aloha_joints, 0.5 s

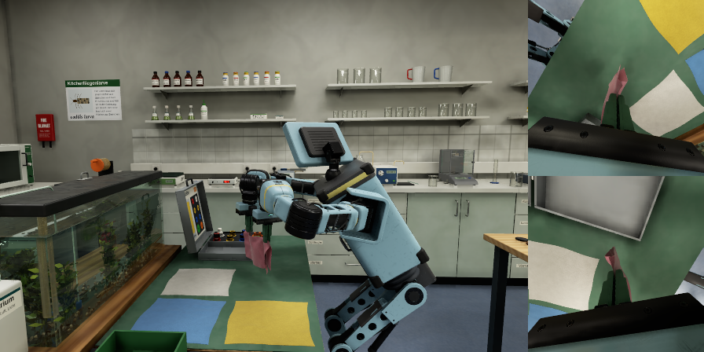R joints 131 -3 -84 73 94 -100 -44, 508 74 173, 4 -6 -100, -86 -52 -1, 2. L joints 134 56 -84 126 102 -94 13, 419 219 173, 6 -7 -100, 85 52 1, 2. Torso joints 331. Base. Camera 313 1511 579, 9 -99 -12, -100 -9 -1
[2.330, 0.975, -1.466, 2.198, 1.788, -1.638, 0.223, 0.02, 2.289, -0.052, -1.474, 1.283, 1.642, -1.744, -0.773, 0.02, 0.331, 0.000, 0.000, 0.000]

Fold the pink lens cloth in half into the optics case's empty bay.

[2.362, 0.765, -1.496, 2.112, 1.740, -1.579, 0.676, 0.01, 2.297, -0.035, -1.489, 1.111, 1.557, -1.731, -1.312, 0.02, 0.330, 0.000, 0.000, 0.000]
